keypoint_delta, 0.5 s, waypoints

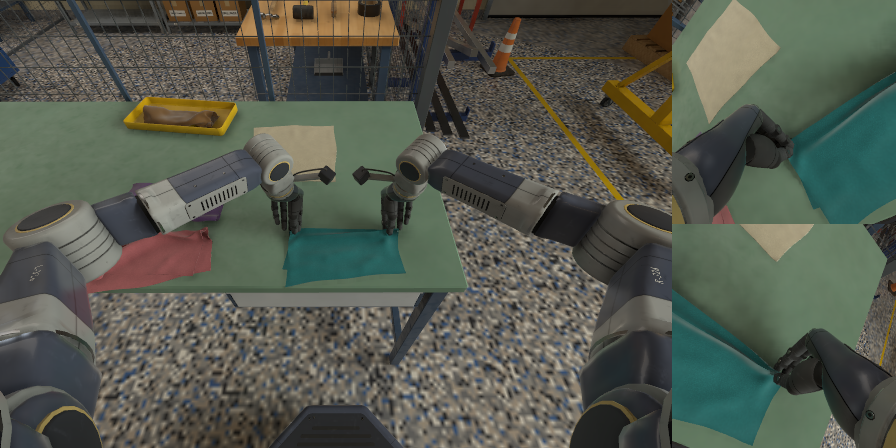R 128 578 439, 0 93 -36, -6 36 93, 0, tips 15 35 125, 22 50 126, 4 51 126, -13 47 122, -27 49 109. L -98 578 437, 0 93 -37, -5 -37 -93, 0, tips 14 -40 125, 21 -48 125, 4 -50 126, -12 -47 122, -28 -49 109. Base. Head 0 52. Camera 1454, 0 79 61, 100 0 0

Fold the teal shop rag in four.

R500501504499500500499500500t502515495i499491497m500496498r500500500l500500500 L500502505501499498500499498t502488496i499506498m500503499r500499500 B500500500
